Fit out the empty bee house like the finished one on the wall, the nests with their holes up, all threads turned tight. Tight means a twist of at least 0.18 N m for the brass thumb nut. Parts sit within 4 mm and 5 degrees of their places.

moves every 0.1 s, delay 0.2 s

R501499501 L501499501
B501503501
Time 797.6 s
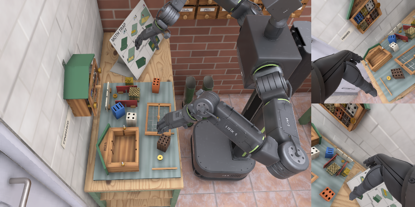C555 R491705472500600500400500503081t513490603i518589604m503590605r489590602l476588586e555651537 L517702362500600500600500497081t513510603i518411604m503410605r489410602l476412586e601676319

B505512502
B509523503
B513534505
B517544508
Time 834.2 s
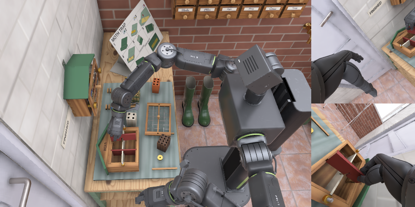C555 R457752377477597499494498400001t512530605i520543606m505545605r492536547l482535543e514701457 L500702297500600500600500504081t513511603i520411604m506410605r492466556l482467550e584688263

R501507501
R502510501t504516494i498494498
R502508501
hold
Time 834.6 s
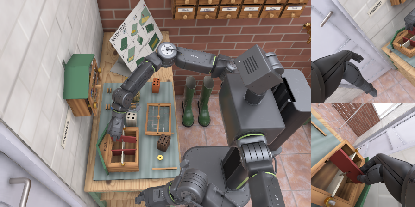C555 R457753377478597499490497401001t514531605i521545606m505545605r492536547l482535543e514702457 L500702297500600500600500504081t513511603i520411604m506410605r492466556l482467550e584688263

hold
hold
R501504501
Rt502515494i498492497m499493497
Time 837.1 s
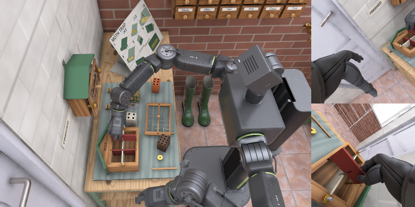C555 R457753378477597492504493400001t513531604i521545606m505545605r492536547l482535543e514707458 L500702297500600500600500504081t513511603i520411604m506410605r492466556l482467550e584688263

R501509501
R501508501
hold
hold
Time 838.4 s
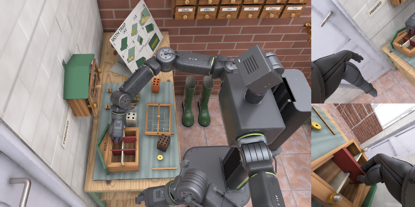C555 R457762378477597492506493400001t513531604i521545606m505545605r492536547l482535543e514712458 L500702297500600500600500504081t513511603i520411604m506410605r492466556l482467550e584688263

R501513501t500504499i499498499m500498499
Rt500499500i500501500m500501500
R502502501t500499500i500501500m500501500
Rt500498500i500502500m500502500
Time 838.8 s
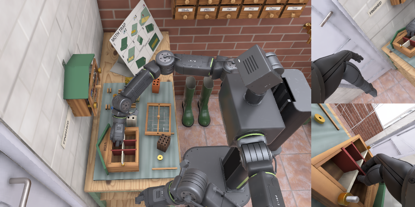C555 R457768378476597491506492400002t513531604i521545606m505545605r492536547l482535543e514715458 L500702297500600500600500504081t513511603i520411604m506410605r492466556l482467550e584688263

Rt500498500i500502500m500502500
Rt500496500i500506500m500505500r500499501l500499501
Rt500497500i499506499
Rt500499500r500500504l500498504
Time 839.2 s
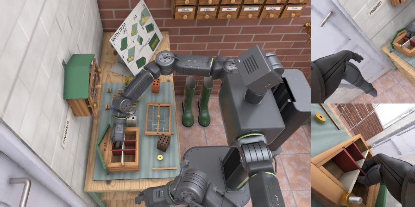C555 R457769378476597491506492400007t513528604i521547606m505548605r492536547l482535543e514715458 L500702297500600500600500504081t513511603i520411604m506410605r492466556l482467550e584688263

Ri499502499r500499503l500499503
R501497501r500499506l501499505
R501486502
R501471505t500497500i500503500m500504500r500499504l501500503
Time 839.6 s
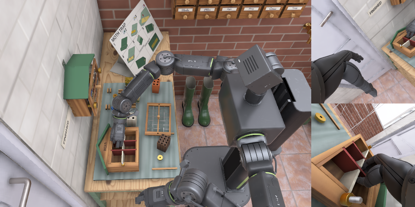C555 R457769378476597491506492400014t513526604i520553605m505552605r492535550l481533546e514715458 L500702297500600500600500504081t513511603i520411604m506410605r492466556l482467550e584688263

R503457513500501499500r500500502e503476513 Le499500500
R506449524500501498500r500500501e505472520
R509456539501502496500t500496500i500504500m500504500e511475532
R511469553501503495500i500502500m500503500e514482539
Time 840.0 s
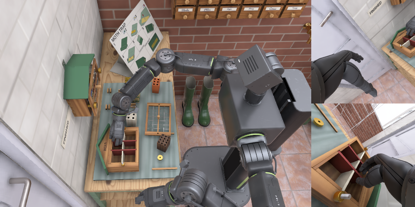C555 R457760380476597491505492400019t513524605i520555605m505555605r492534555l482533550e515709462 L500702297500600500600500504081t513511603i520411604m506410605r492466556l482467550e584688263

R512483562502503493500t500493500i500507500m500507500
R513492567502503492500t500497500i500502500m500502500
R514497568502504492500t500493500i500506500m500506500
R514499569502504492500t500498500i500502500m500502500
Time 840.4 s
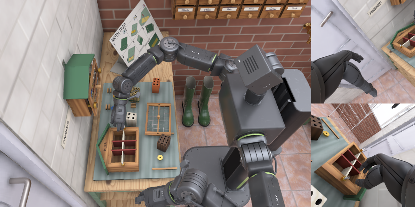C555 R460750396481598493502494400030t513518605i520561605m505561605r492534555l482533550e520704476 L500702297500600500600500504081t513511603i520411604m506410605r492466556l482467550e584688263

R515500569503504492500t500493500i500507500m500507500e526500538
R515501569503504492500t500498500i500502500m500502500e525501534
R514502569503504492500t500493500i500506500m500506500e524500530
R514504568502503492500t500498500i500502500m500502500e525502528
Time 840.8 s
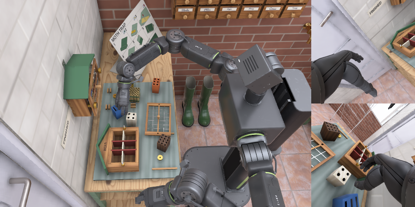C555 R465749416488599496497496400038t513514605i520565605m505565605r492534555l482533550e527705486 L500702297500600500600500504081t513511603i520411604m506410605r492466556l482467550e584688263

R514509567502503493500t500493500i500507500m500506500
R513515563502503494500t500489500i500511500m500510500
R511520551i500510500m500510500
R508523535
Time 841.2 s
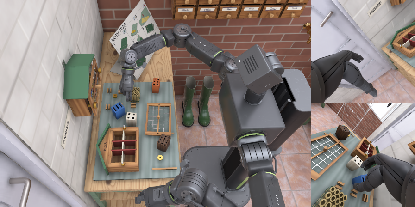C555 R470751441497600499493499400052t513507605i520572605m505571605r492534555l482533550e537706498 L500702297500600500600500504081t513511603i520411604m506410605r492466556l482467550e584688263

R505517519
R502510509t500499500m500501500
hold
hold
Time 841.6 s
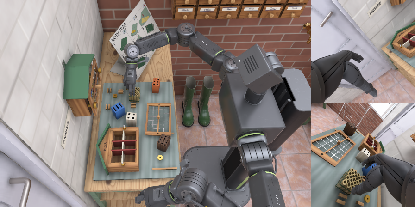C555 R472757452500600500491500400068t513499605i520580605m505579605r492534555l482533550e541709501 L500702297500600500600500504081t513511603i520411604m506410605r492466556l482467550e584688263

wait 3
R501499499
R501499498
hold
hold
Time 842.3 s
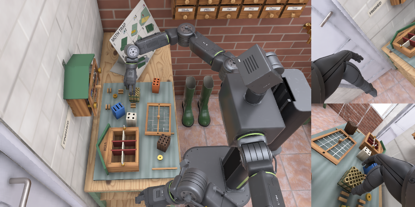C555 R472758453500600500491500400069t512499605i520580605m505580605r492534555l482533550e541709501 L500702297500600500600500504081t513511603i520411604m506410605r492466556l482467550e584688263

hold
hold
R502508501
R502515501t500502500i500497500m500497500
R502520501t500504500i500494500m500495500
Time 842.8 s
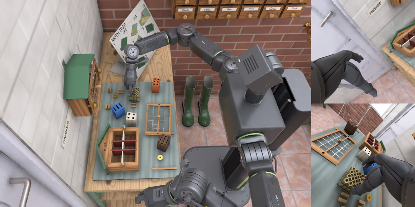C555 R472759452500600500491500400069t512499605i520580605m505580605r492534555l482533550e541709501 L500702297500600500600500504081t513511603i520411604m506410605r492466556l482467550e584688263

R501519501t500504500m500495500
R501514500t500504500i500494500m500495500
Rt500504500i500494500m500495500
R501503500500499500500t500504500i500495500m500495500
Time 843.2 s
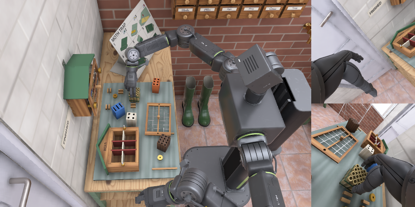C555 R472765452500600500491500400059t513503605i520574605m505575605r492534555l482533550e540711501 L500702297500600500600500504081t513511603i520411604m506410605r492466556l482467550e584688263

Rt500501500i500499500m500495500
Rt500499500m500499500
Rt500507500i500496500m500498499
Rt501516500i499493500m500495499r500500497l500500498
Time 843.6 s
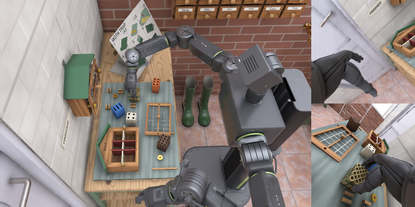C555 R472766452500600500492500400054t513504605i520571605m505570605r492534555l482533550e540712501 L500702297500600500600500504081t513511603i520411604m506410605r492466556l482467550e584688263

Rt501521498i499491499m500492498
R501492500t501519498i499491499e498493500
R501478498i499489499m500491498r500500498l501500498
R501462494r500500498
R501448487m500491499r500500498l500500498
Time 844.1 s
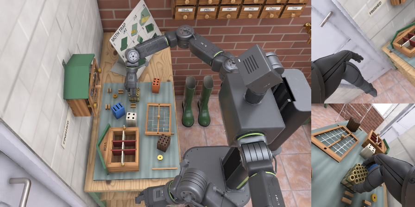C555 R472765452500600500492500400051t513506605i520570605m505570605r492534553l482533548e540712501 L500702297500600500600500504081t513511603i520411604m506410605r492466556l482467550e584688263

R501443476
R501445464i500490499r500500498l500500498
R501454453500499500500e483479482
R501465444500498500500e479481477
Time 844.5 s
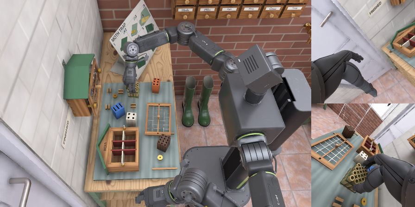C555 R472747446500600500492500400051t513506605i520569605m505569605r492534550l482533545e539705499 L500702297500600500600500504081t513511603i520411604m506410605r492466556l482467550e584688263

R501476438500497500500r500501498l500501499e476483472
R501485434e474487468
R501492432499497500500e473492465
R501496431499497500500e473493461
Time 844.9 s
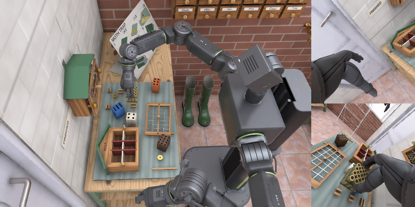C555 R472737426500600501494501400051t513506605i520569605m505570605r492534548l482534544e531699491 L500702297500600500600500504081t513511603i520411604m506410605r492466556l482467550e584688263

R501498431499497500500
R501499431499497500500r499501499l500501499
R501500432499497501500
R501500432499497501500e478497449
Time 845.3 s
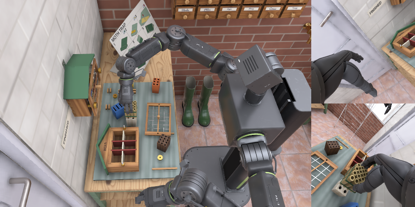C555 R472737406501600500498500400051t513506605i520569605m505570605r492535548l482534544e525697481 L500702297500600500600500504081t513511603i520411604m506410605r492466556l482467550e584688263

R500502432500497501500e481496445
R500504432
R500508433500498501500
R501514435499498501500
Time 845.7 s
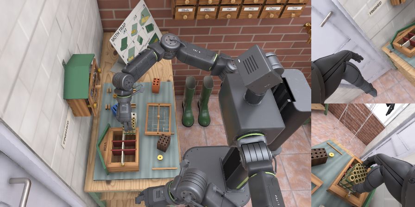C555 R471737380501600501501501400051t513506605i520569605m505570605r491535547l482535543e516695460 L500702297500600500600500504081t513511603i520411604m506410605r492466556l482467550e584688263

R501520445
R501526461e495514462
R501523478
R500515491
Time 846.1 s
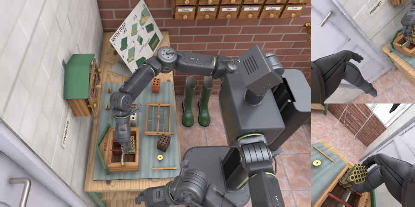C555 R471743361501600500503500400051t513506605i520569605m505570605r491535547l482535543e513699443 L500702296500600500600500504081t513511603i520411604m506410605r492466556l482467550e584688263

hold
R501502500500500500500
R501500501
hold
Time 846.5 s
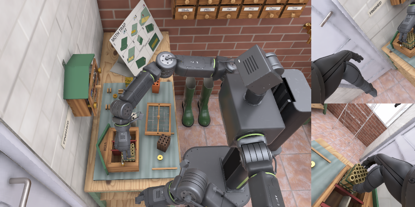C555 R471747358500600500503500400051t513506605i520569605m505570605r491535547l482535543e512701441 L500702297500600500600500504081t513511603i520411604m506410605r492466556l482467550e584688263

R501499501
hold
R502499501499501501500
R502500502499501502500
R501501502
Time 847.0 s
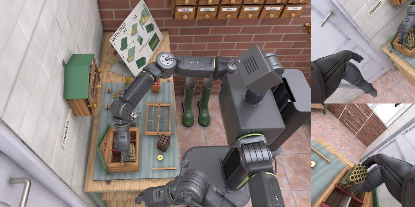C555 R471747358500600500503500400051t513506605i520569605m505570605r491535547l482535543e512701441 L500702297500600500600500504081t513511603i520411604m506410605r492466556l482467550e584688263

R501503502
R501506501
R501509501
R501507501
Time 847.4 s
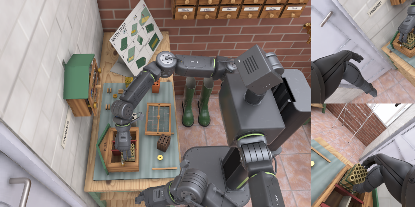C555 R471748358499600500502500400051t513506605i520569605m505570605r491535547l482535543e512701442 L500702297500600500600500504081t513511603i520411604m506410605r492466556l482467550e584688263

hold
Rt502519498i499490499r500501500
hold
hold
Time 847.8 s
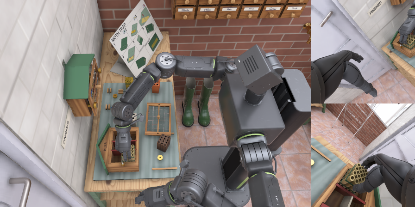C555 R471750358499600499502499400051t513506605i520569605m505570605r491535547l482535543e512702442 L500702297500600500600500504081t513511603i520411604m506410605r492466556l482467550e584688263

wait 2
R501499502
hold
R502499502
R502499502
hold
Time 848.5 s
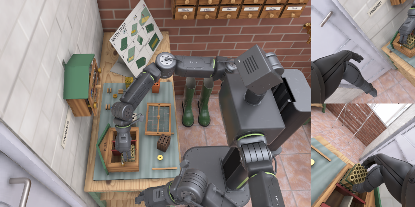C555 R471750359499600499502500400051t513506605i520569605m505570605r491536547l482535543e512702442 L500702297500600500600500504081t513511603i520411604m506410605r492466556l482467550e584688263

hold
hold
R501508501
R501517501
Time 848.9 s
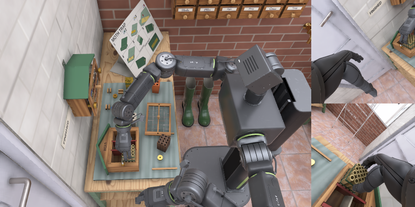C555 R471750359499600499502499400051t513506605i520569605m505570605r491536547l482535543e512702442 L500702297500600500600500504081t513511603i520411604m506410605r492466556l482467550e584688263

R501525500
R501527500499499500500
R501524500
R501520501t500514499i499493499m500494499
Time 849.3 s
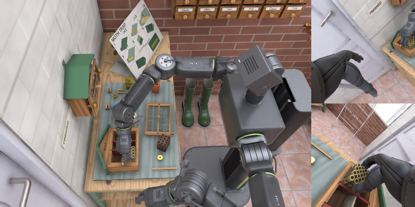C555 R471756359499600499503499400051t513506605i520569605m505570605r491536547l482535543e512705442 L500702297500600500600500504081t513511603i520411604m506410605r492466556l482467550e584688263

R501513501500500501500t500505500i500498500m500498500
R501507501t500499500i500501500m500501500
Rt500499500i500501500m500501500
Rt500499500i500502500m500502500
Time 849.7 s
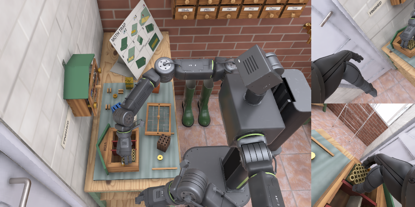C555 R471763358499600499503499400053t513505604i520570605m505570605r491536547l482535543e512710442 L500702297500600500600500504081t513511603i520411604m506410605r492466556l482467550e584688263

Rt500498500i500502500m500503500
Rt500497500i500503500m500504500
hold
Rt501500500m500501500
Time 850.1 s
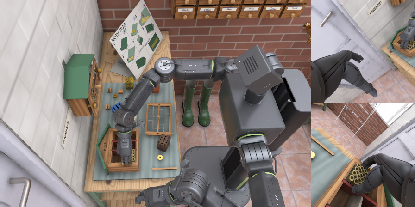C555 R471763358498600499503499400058t513502604i520573605m506573605r491536547l482535543e512710442 L500702297500600500600500504081t513511603i520411604m506410605r492466556l482467550e584688263

R504494502t500501500e500493500
R508484505
R517476510500503500500t499498500i500505500m500505500r500500501l500500502
R531474517500507500500r500498505l500498504
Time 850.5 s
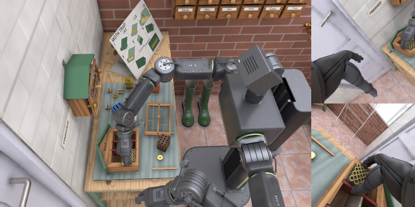C555 R472761359498600499503499400060t513502604i520574605m506574605r491536547l482535543e512708442 L500702297500600500600500504081t513511603i520411604m506410605r492466556l482467550e584688263

R543478523500513499500t500497500i500505500m500505500r500499504l500499503
R551485527500519499500t500498500m500502500r500499505l501499504e514453542
R555492528500524499500r500499504l501499503
R558497529500526498500
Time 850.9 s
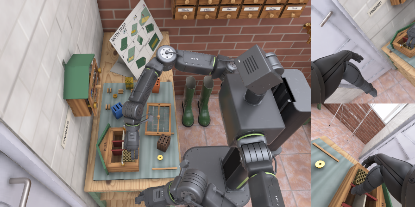C555 R483754365498600500491499400069t513499604i520580605m506580605r491535552l482534547e514697455 L500702297500600500600500504081t513511603i520411604m506410605r492466556l482467550e584688263

R558501529500525498500r500500502l500500501
R557505530500524497500l500500501
R550509526500519498500r500500501
R539513520
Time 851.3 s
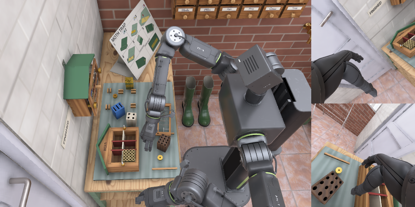C555 R501754374498600500463500407069t513498604i520580605m506580605r492534555l482533549e522678462 L500702297500600500600500504081t513511603i520411604m506410605r492466556l482467550e584688263

R525513513
hold
R506504503
R503501501
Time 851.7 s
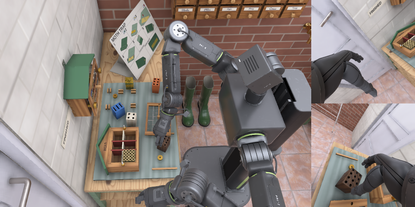C555 R511758379500600500453500411069t513498604i520580605m506580605r492534555l482533550e523678466 L500702297500600500600500504081t513511603i520411604m506410605r492466556l482467550e584688263

hold
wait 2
R501499501499500500500
R501504501
R501512501
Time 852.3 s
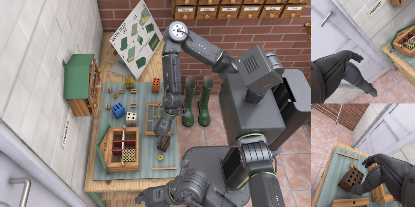C555 R511758379500600500454500411069t513498604i520580605m506580605r492534555l482533550e523678466 L500702297500600500600500504081t513511603i520411604m506410605r492466556l482467550e584688263

R500518501t500505500i500495500m500495500
R500520501
R501517501t500505500i500495500m500495500
R501511501t500505500i500495500m500495500
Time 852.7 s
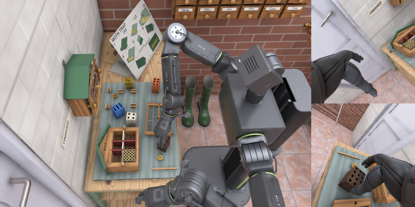C555 R511762379500600500454500411064t513501605i520577605m506577605r492534555l482533550e521683466 L500702297500600500600500504081t513511603i520411604m506410605r492466556l482467550e584688263

Rt500505500i500495500m500495500
Rt500505500i500495500m500495500
Rt499500500i500499500m500499500
Rt500507500i499497500m500497499r500500499
